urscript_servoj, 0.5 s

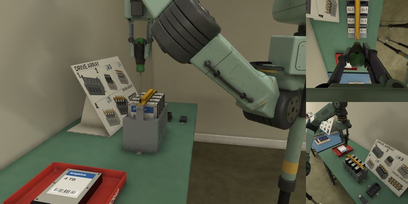R joints -51 118 53 99 53 115 23, 594 -60 330, 2 -3 -100, -100 -1 -2, 31. Torso joints 607. Base. Camera 406 682 385, 19 -95 -27, -98 -20 1
servoj([-0.8902, 2.0570, 0.9244, 1.7252, 0.9189, 2.0093, 0.4035])
rq_move(190)
set_torso([0.607])
set_base([0.000, 0.000, 0.0000])

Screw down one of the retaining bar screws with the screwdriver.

servoj([-0.8717, 2.0398, 0.9216, 1.7266, 0.9337, 2.0197, 1.5523])
rq_move(253)
